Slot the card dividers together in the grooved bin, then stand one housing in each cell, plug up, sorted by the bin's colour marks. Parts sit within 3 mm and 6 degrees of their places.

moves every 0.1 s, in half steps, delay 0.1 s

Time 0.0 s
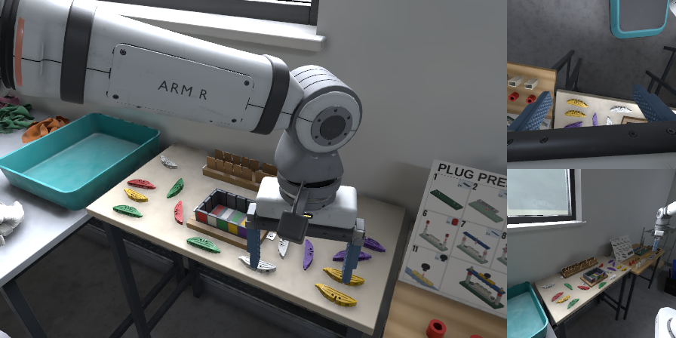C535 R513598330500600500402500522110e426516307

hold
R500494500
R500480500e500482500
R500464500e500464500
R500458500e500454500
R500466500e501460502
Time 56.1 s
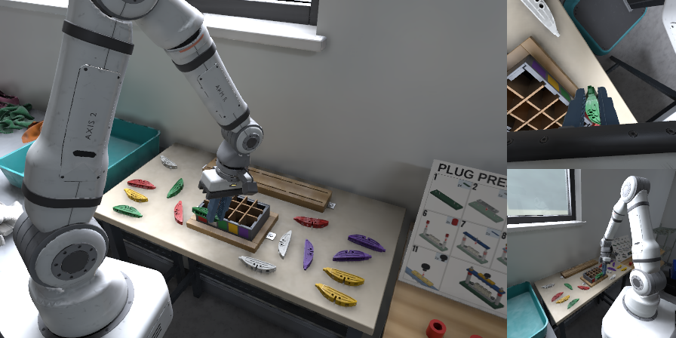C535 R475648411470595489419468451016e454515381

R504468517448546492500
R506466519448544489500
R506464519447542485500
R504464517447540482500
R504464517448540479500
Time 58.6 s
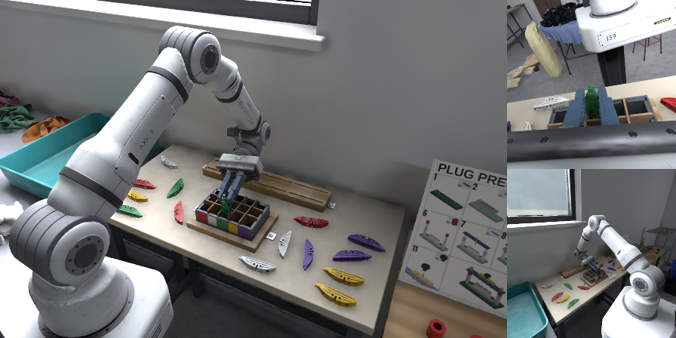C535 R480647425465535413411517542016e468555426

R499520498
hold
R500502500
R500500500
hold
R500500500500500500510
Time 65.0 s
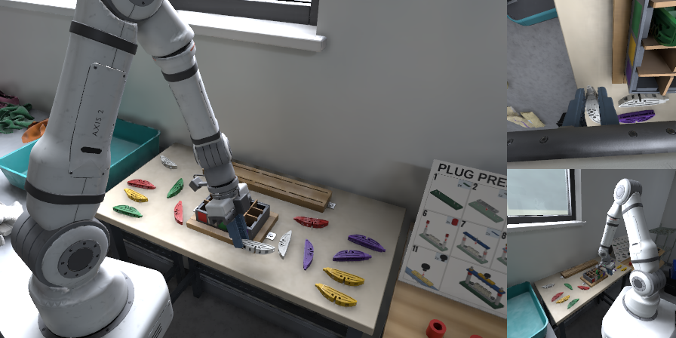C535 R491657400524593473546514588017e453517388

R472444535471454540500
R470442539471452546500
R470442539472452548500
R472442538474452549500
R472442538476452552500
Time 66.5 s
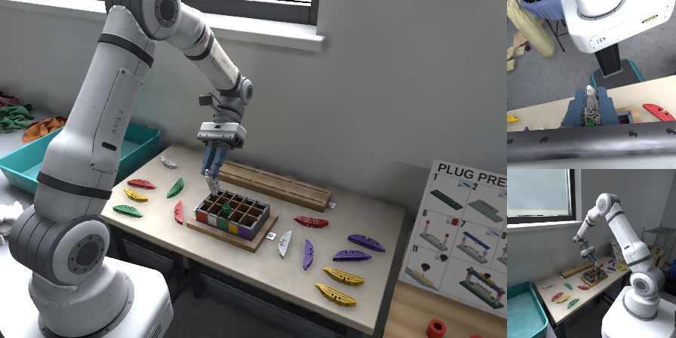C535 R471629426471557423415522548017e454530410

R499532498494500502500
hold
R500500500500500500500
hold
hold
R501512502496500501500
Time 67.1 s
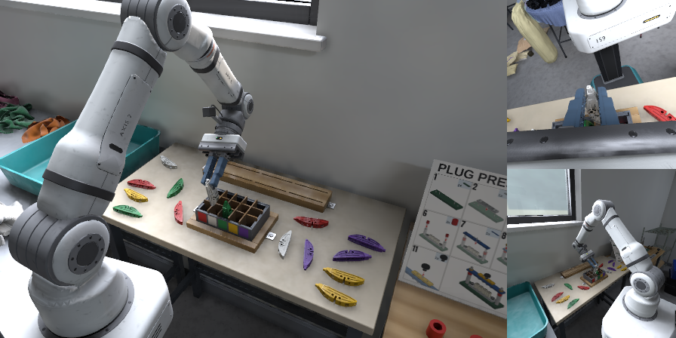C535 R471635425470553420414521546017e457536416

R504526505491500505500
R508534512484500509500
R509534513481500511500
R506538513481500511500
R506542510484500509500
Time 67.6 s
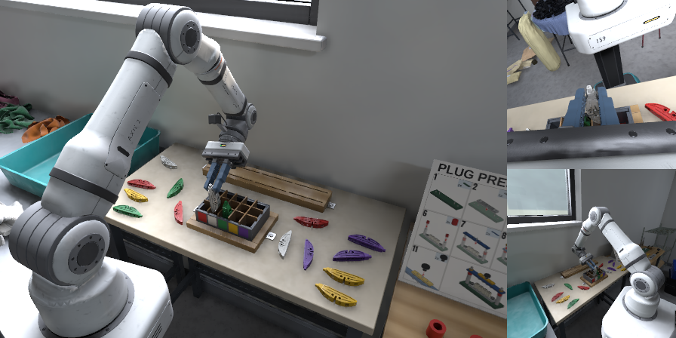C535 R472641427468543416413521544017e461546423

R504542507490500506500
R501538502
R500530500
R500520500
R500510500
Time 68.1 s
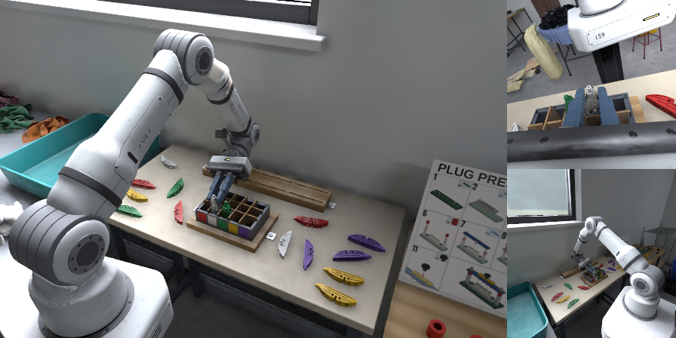C535 R473651429466534412412521542017e464558430

hold
hold
R500500500500500500510
R500500500500500500504
hold
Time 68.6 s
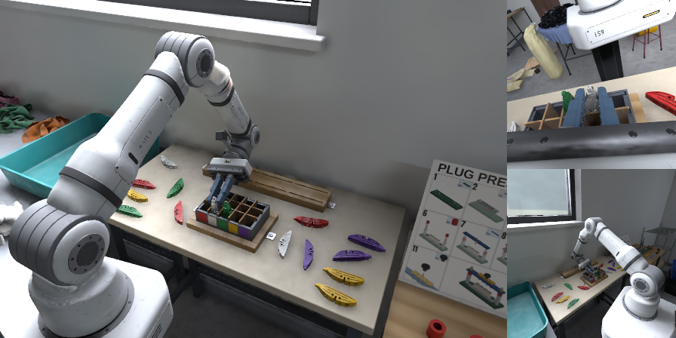C535 R473652429466534412412521542017e464558430

hold
hold
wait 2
R501474504506500498500
R502444509513500491500
R500416518520506477500
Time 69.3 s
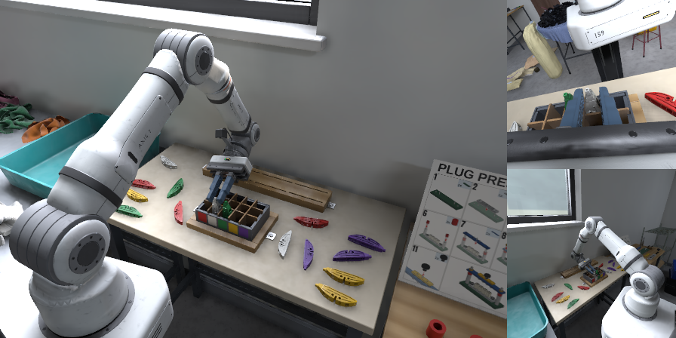C535 R473649430466537413412521543021e464557429

R495410525524512463500
R487438527518522450500
R478478524510530441509
R473512523502538438500
R471526522500542439500
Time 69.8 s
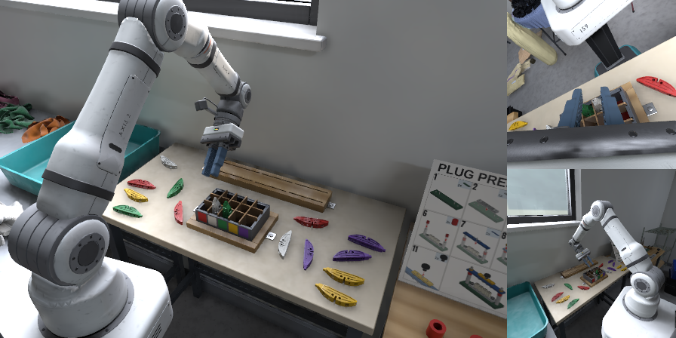C535 R470635436473562426434545561028e455537418

R469530519502544441500
R469530519503546442500
R470530520504548444500
R470530520506550445500
R472530519507552447500
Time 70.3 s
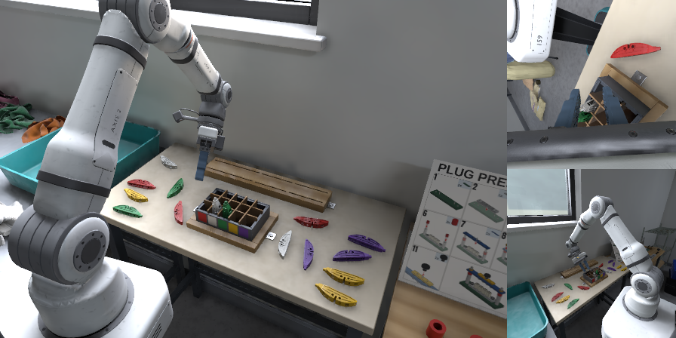C535 R463642440481574436487563577030e448533416

R470528520508554448500
R470528520509556450500
R470528520511556451500
R471528522513558454500
R471528522515558456500
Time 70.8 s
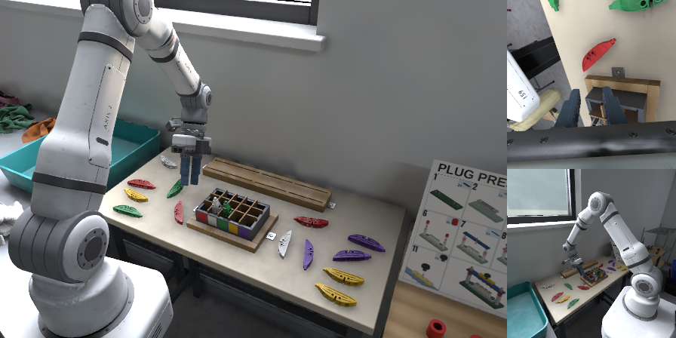C535 R454650446491587451556545569030e441530415

R470528520514560459500
R472528519516560460500
R473528518517560464500
R475528517518556469500
R481530511514542477500
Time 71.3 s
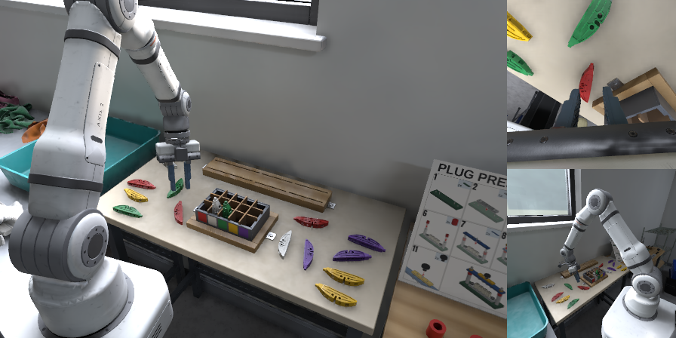C535 R447658451501594466594511532030e435528415

R488528505510528487500
R496518501505514493500
hold
hold
R500500500
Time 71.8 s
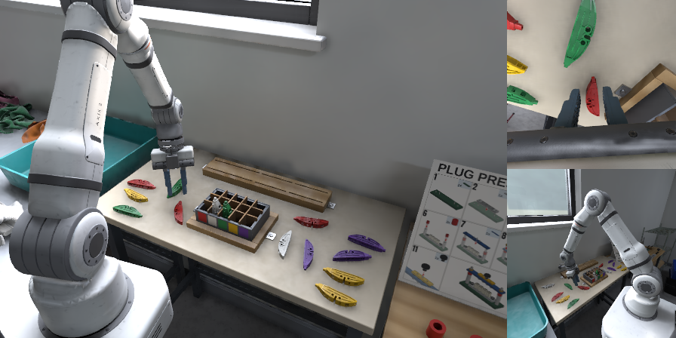C535 R445662452505596471599500515030e433529417

R502504499
R502520493
R502536487
R503540485
R502534487
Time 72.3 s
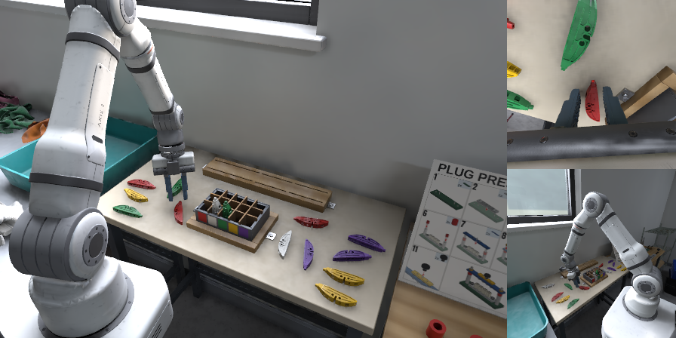C535 R445667450505596471599500516030e433531419

R502520493
hold
R500500500
R499498498499500498484
hold
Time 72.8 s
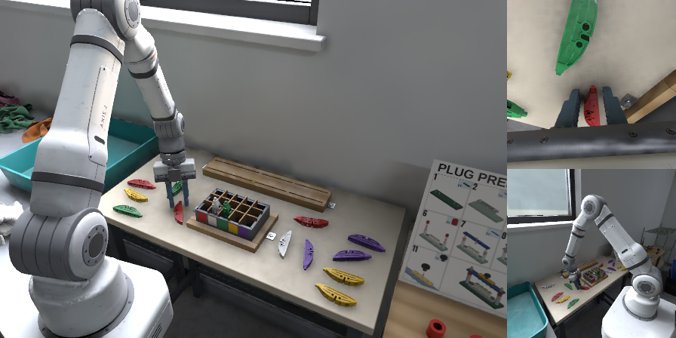C535 R445671449505596471599500516030e434533421

R500500500
hold
hold
hold
hold
R500500500500500500496
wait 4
R500474500501500502504
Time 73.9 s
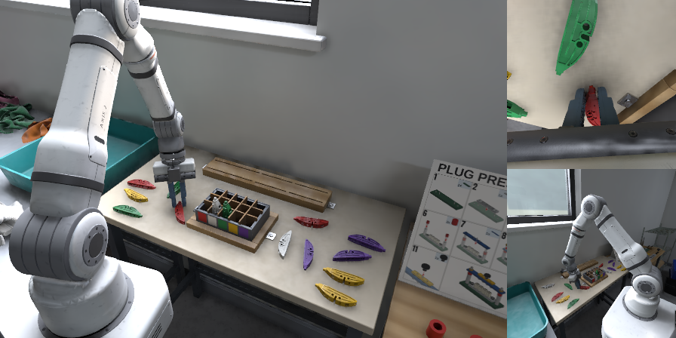C535 R445671449505595470599499516016e434533421

R502442499500498503500
R505406493497486508500
R508392488492472515500
R511406485488456523500
R514432480486444530500
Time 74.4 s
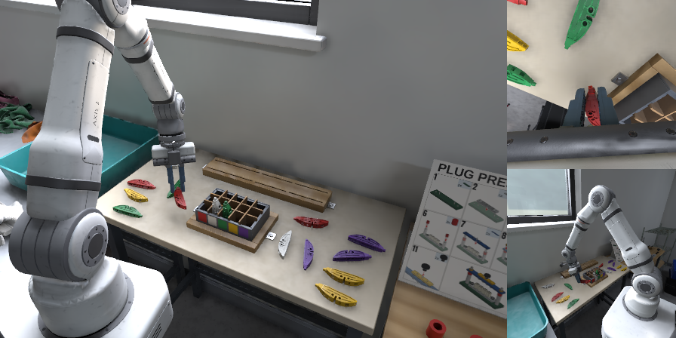C535 R446657448503595470597504522016e433524410

R517456480485440534500
R517468480486440536500
R516474478489440539500
R517474477491440539500
R517474477493442541500
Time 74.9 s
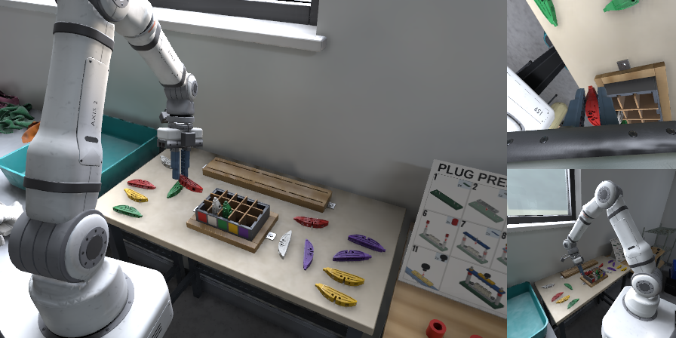C535 R450642443494590457566536566016e436522406

R517474480493444543500
R517476480494444545500
R517476480497444545500
R517474480497446545500
R517472480498448547500
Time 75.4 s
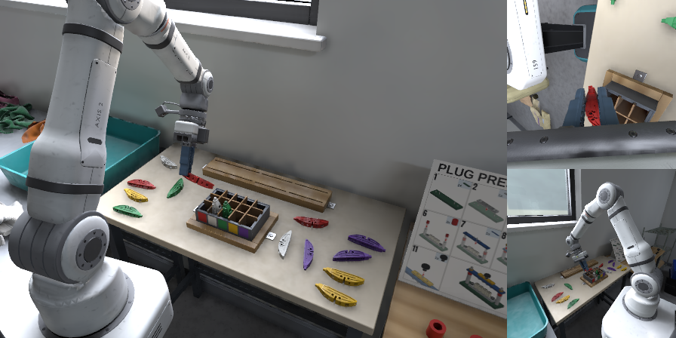C535 R455635438484583447508555583016e441522405

R517472480498448549500
R519472479499450551500
R516474478500450552500
R517476480503452553500
R517480480503456553500
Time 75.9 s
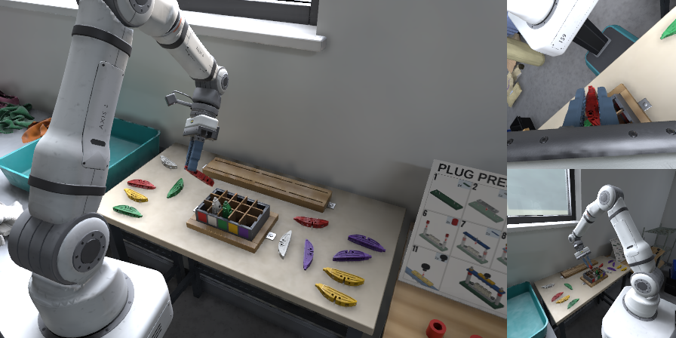C535 R460628433476573437448546572016e445524406

R516488481502460551500
R514510483498466549500
R511532485493472543500
R508546491489484530500
R502546496489494515500
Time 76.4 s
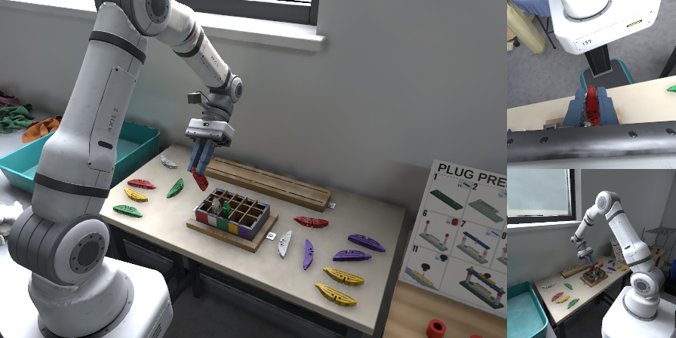C535 R463629428468560427414514549016e451529411

R497530497
hold
R500500500
hold
hold
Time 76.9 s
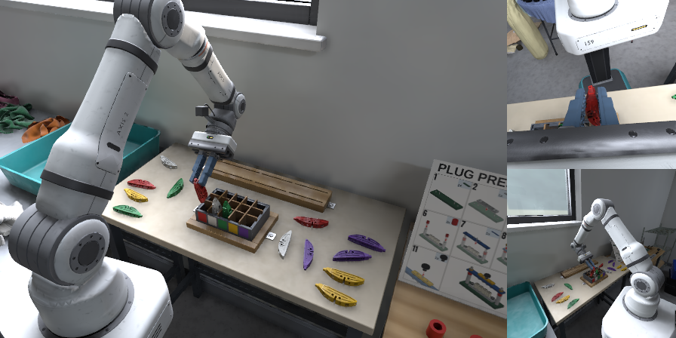C535 R464635428467554423412511546016e454535416

hold
R503510503493500501500
R504522507486500502500
R506528513477500507500
R509526516475500511500
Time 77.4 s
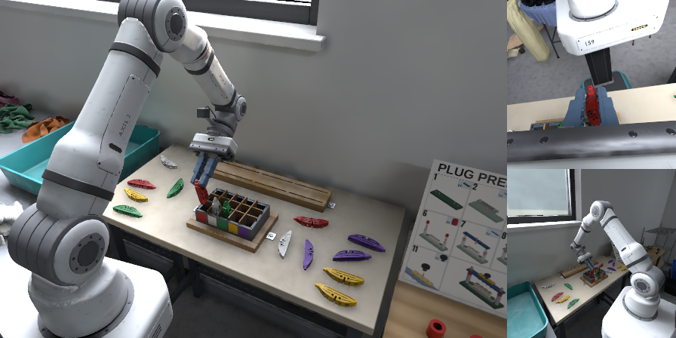C535 R464637428466550420412513545016e455539419

R509532516475500514500
R510538515476500512500
R506544510484500509500
R503544503
R500534500
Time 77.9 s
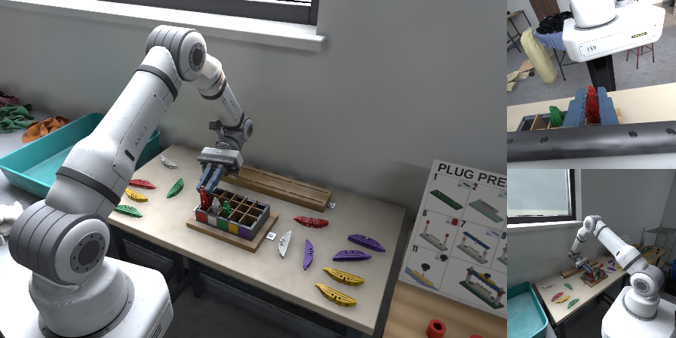C535 R466646432463529412410513543016e461557431

R500524500
hold
hold
hold
R500502500500500500510
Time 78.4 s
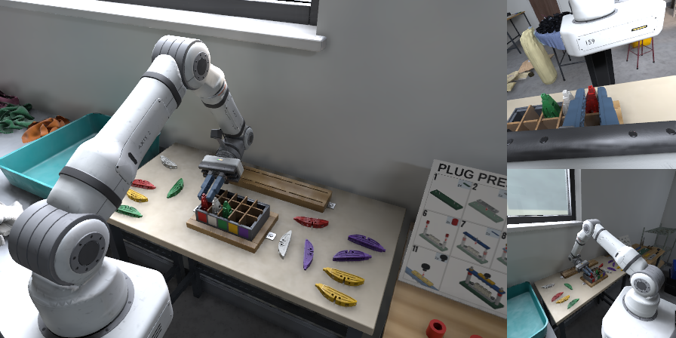C535 R466651432463529412410513542016e462561433

R499502498500500500504
hold
hold
hold
hold
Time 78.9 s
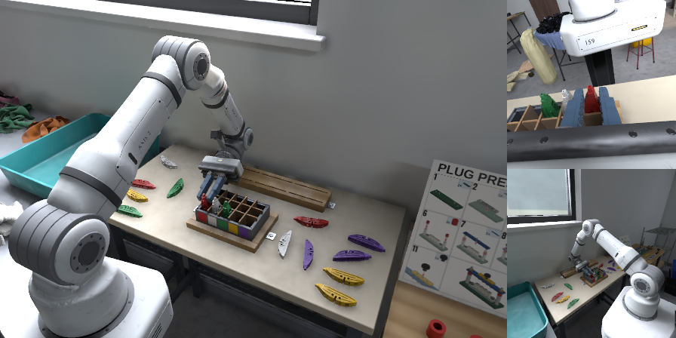C535 R466652432463529412410513542020e462561433

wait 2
R503474503506500498500
R504446505512500495500
R505412506519500491500
R510394505525500489500
R521386500537500484500
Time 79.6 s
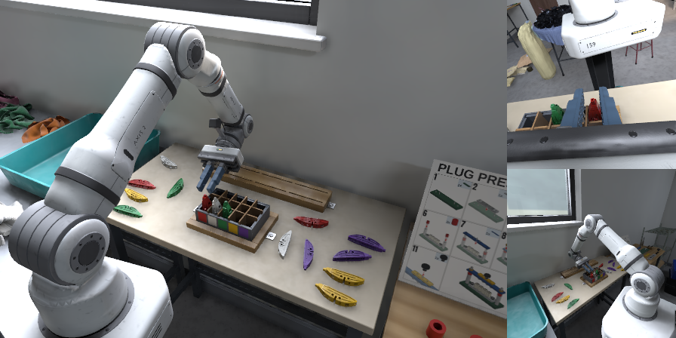C535 R467642433464536414411513543020e459551428

R536400487545500482510
R557446465555498481500
R574500445560494480500
R583542434560494480500
R585562430558494479500
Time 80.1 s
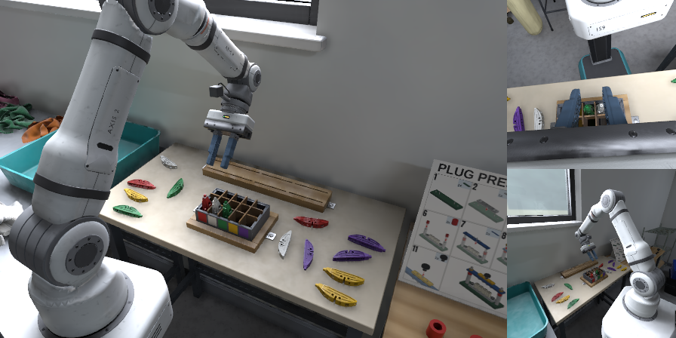C535 R478624428473574438412506546030e454524402

R585570430555492479500
R586568431555492479500
R586568431555492479500
R584566433556492476500
R578560438551492477500
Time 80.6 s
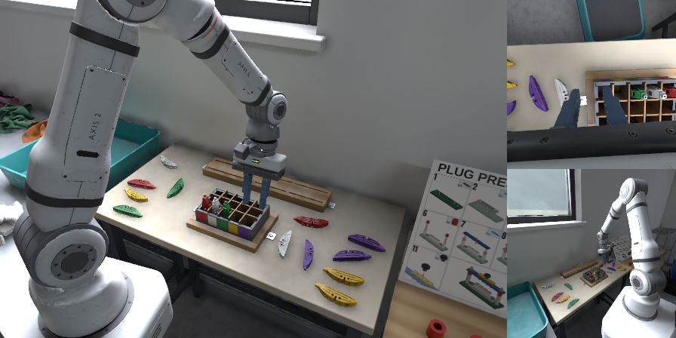C535 R501641410490598482409498542030e456516380

R571552444546492479500
R562542452537494481500
R550534460529496485500
R541528468525496486500
R536528471522496489500
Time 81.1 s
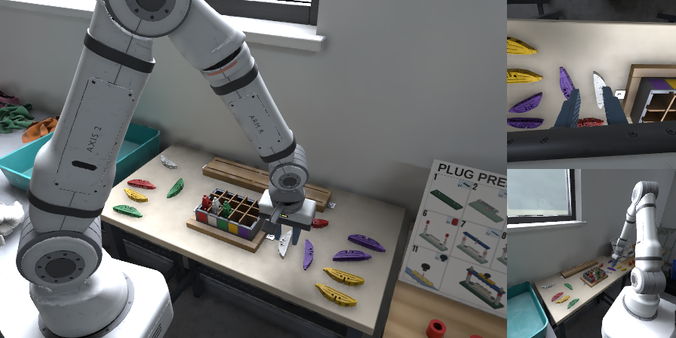C535 R518653397506598520407498536030e467517368

R533526474521496490500
R531526478519496489500
R527526485515496490500
R520524493510498494500
R513514500
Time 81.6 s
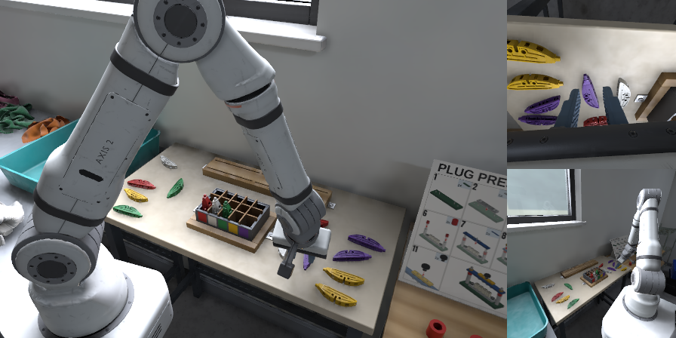C535 R526661390513592538406500533030e478523362

hold
hold
hold
R502518509
R506536519
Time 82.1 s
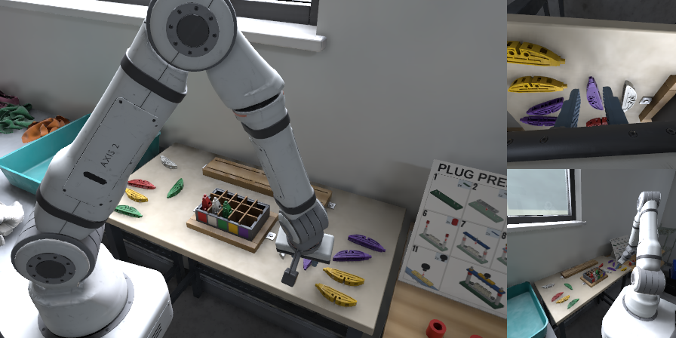C535 R528662390514591540406500533030e480525361

R507542520501500502500
R507534515
R504518507
hold
hold
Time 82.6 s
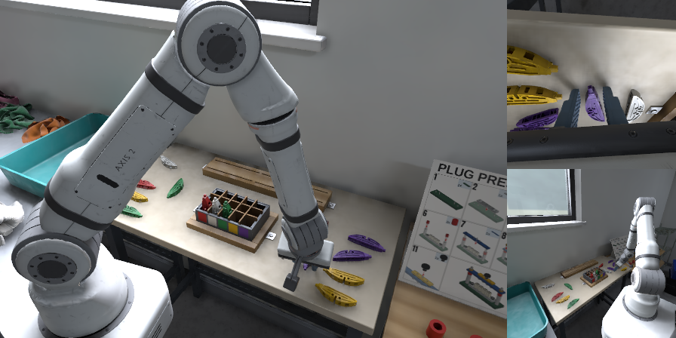C535 R529671394513591540406499533030e487531365

R500500500502500499484
R500500500
R500500500500500500500
hold
hold
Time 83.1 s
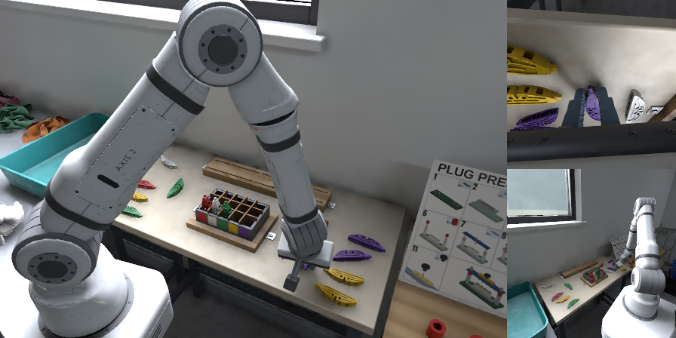C535 R529671394514590541406499533017e487531365

hold
R497478500497500500493
R494456502494500502500
R488448508491502505500
R482456510485502507500
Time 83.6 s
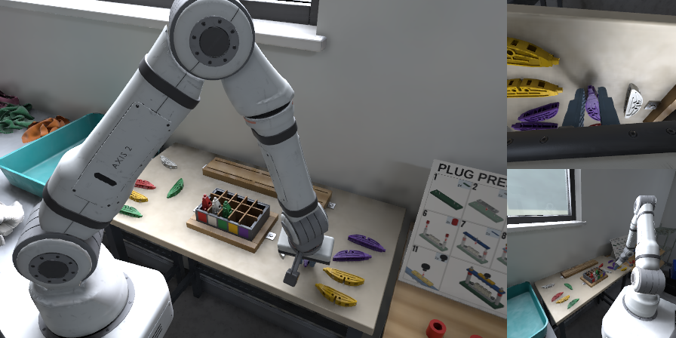C535 R529666394513591539406500533017e483527365

R481464511482502510500
R479468513481504509500
R478474514479504510500
R476474515475504511500
R470472518468506515500
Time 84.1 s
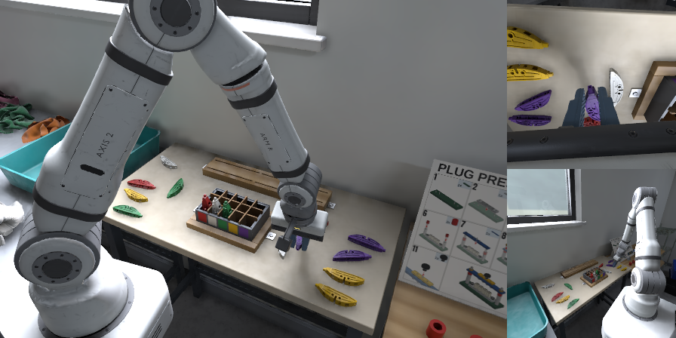C535 R524657398507597524407498536017e472521369

R460466521461508515500
R450458527450508519500
R442448531440510522500
R438442535435512522500
R438438538433512521500
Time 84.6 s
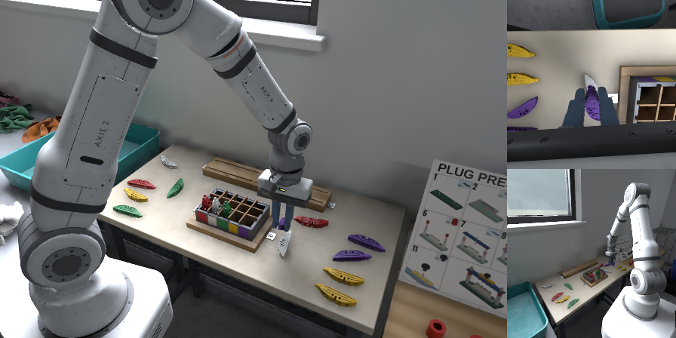C535 R512647404493599486409500541017e464519379

R435436538433510521500
R438440538435510522500
R443456535438510519500
R452476530443508517500
R468506517458504515500
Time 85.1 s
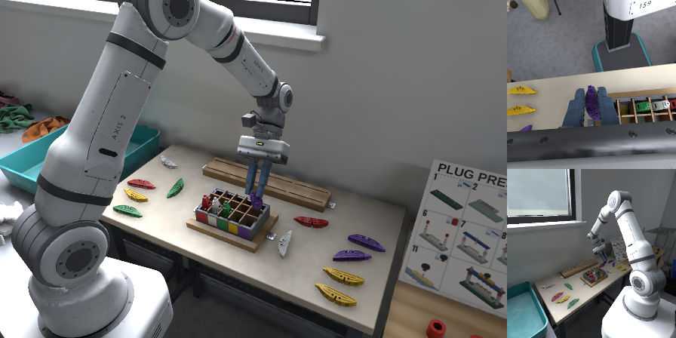C535 R497632413477573435412512546017e463527399

R482528507474502512500
R494524500487502506500
hold
hold
hold
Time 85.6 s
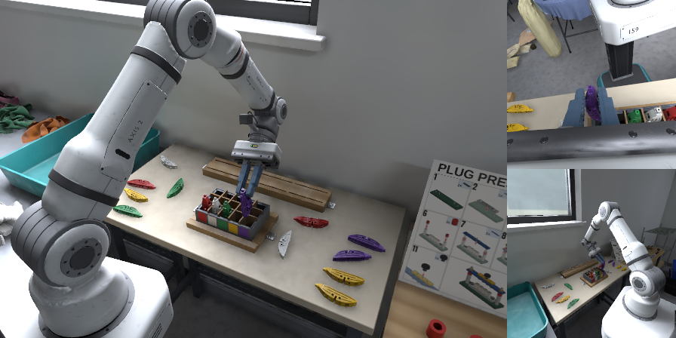C535 R492635416471554421412517544017e468537410

R500502500
hold
R500502500
hold
hold
hold
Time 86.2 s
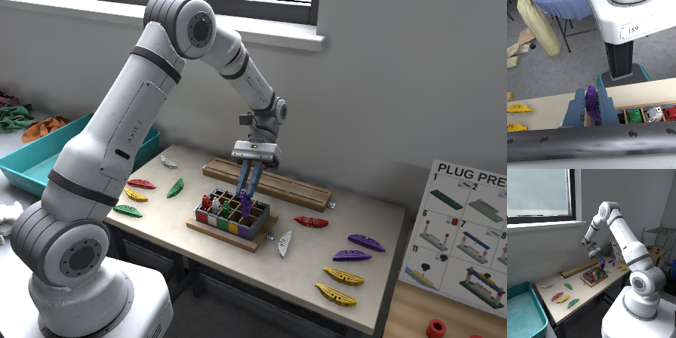C535 R492635416470554421412516544017e468537410

R500516503495500504500
R504534507490500506500
R506548510484500509500
R508552512484500509500
R504552507490500506500
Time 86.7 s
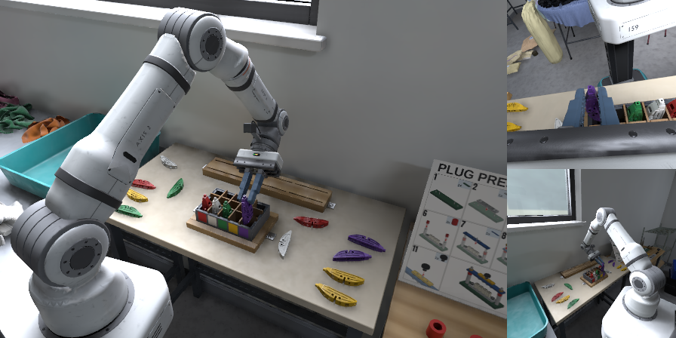C535 R493642417468546417411516543017e471545415

R501548504494500502500
R500538500
R499526498
R500512500
hold
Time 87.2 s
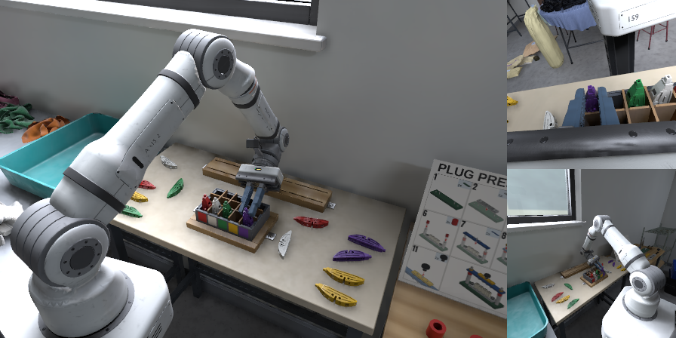C535 R494652418467542415411516542017e475555421

hold
R500498500
R500494500
hold
hold
R500502500
